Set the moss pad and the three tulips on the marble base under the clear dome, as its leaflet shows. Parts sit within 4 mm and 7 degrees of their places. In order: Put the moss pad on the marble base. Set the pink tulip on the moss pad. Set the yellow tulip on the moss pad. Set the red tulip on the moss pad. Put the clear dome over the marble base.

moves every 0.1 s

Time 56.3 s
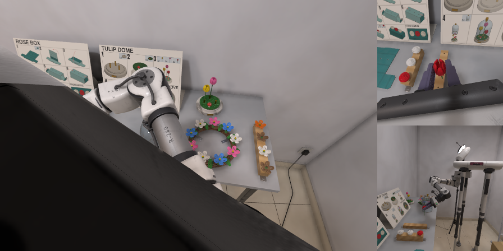C551 R393616354493553584599490514024e479566327 E534552

R544472517500499500500
R551484520500499500497
R554492521500499500500
R554497521
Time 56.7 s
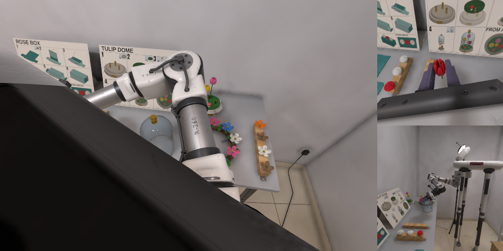C552 R413610361492554584598490516022e500559331 E534552

R554499521500499500500
R555499521
R555499520500499499500e558489493
R555498520500499499500
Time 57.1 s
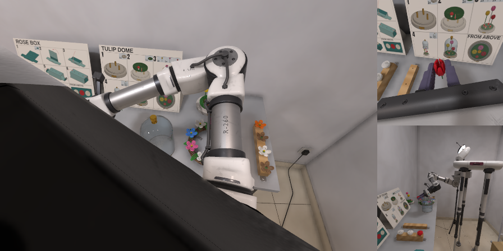C552 R435610369491554584598490517022e523556330 E534552

R555498521500499500500
R555499521500499500500
R555499521500499500500
R555499521e552494475
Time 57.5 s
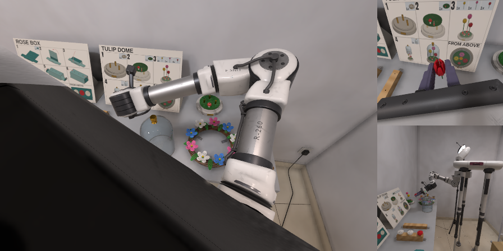C552 R457609377489554584598490519022e546554324 E534552

R555499521500499500500e551493471
R555498521e548495469
R555498520500499500500e544498468
R555498520500499500500e540498467
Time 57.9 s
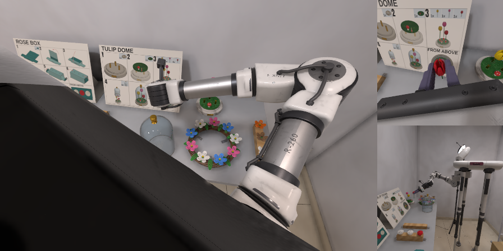C552 R479609385488554583597490520022e566552312 E534552

R555499520e537498466
R555499520500499500500e533498466
R556499520500498499500e529500467
R556499520e529511469
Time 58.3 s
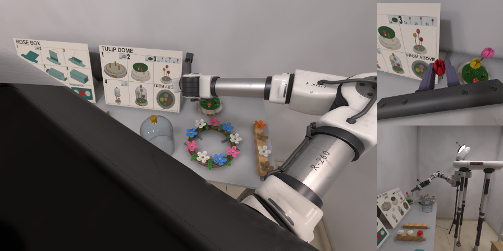C551 R501608393487554583597490522022e579551298 E534552

R556499520500499500500e525514472
R555501520e520507474
R554504520500499500500e513498478
R550511518e509500484
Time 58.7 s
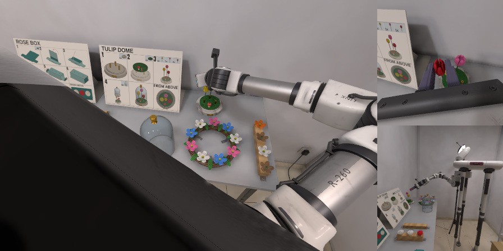C551 R522609401485554583597490523022e587554288 E534552

R544518516500499500500
R535525513500499500500
R526531509
R517534505e506524500
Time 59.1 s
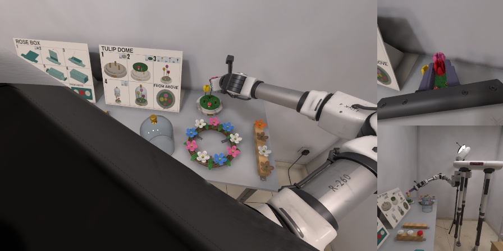C551 R535619406484554583596491525022e590559285 E534552

R510532503e504525502
R504525501
R501518500
R500511500
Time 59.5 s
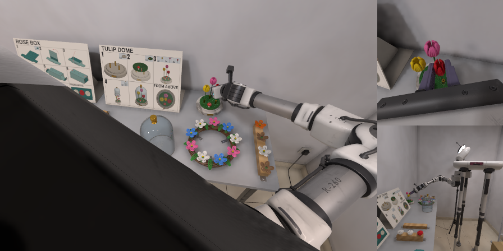C552 R537628406484554583597491524022e591568286 E534552

hold
hold
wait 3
R501501500
R501503499
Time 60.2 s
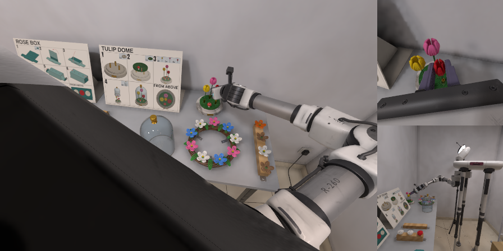C551 R537629406484554583597490524022e592570286 E534552

R502505499
R501506500
R501506500
R499506500
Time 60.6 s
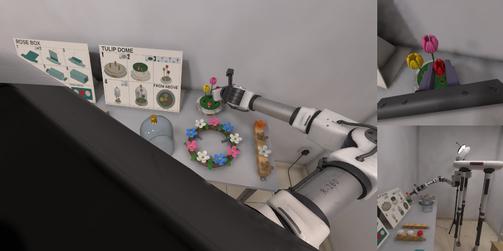C551 R538631406484554583597490524022e592572286 E534552

R500506500
R500506500
R500506500
R500506500
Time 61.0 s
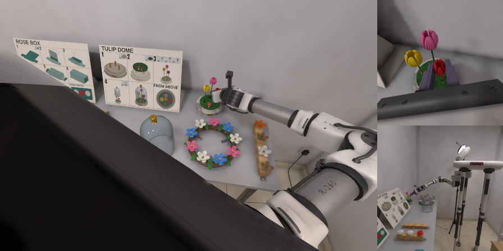C552 R538634406484554583597490524022e592575286 E534552

R500507500
R500507500
R500506500
R500505500
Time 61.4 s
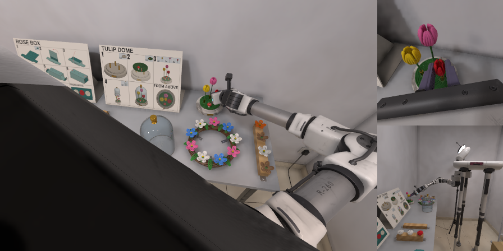C552 R537636406484554583597490524022e592577286 E534552

R500504500
hold
R500500500
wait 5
R500500500500500500518
hold
hold
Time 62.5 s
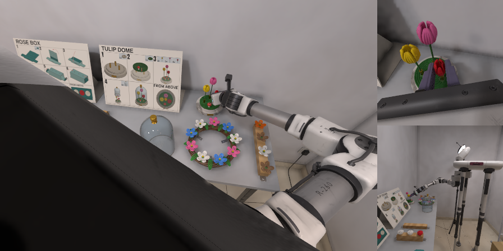C551 R537637406484554583597490524022e592578286 E534552

hold
hold
hold
hold
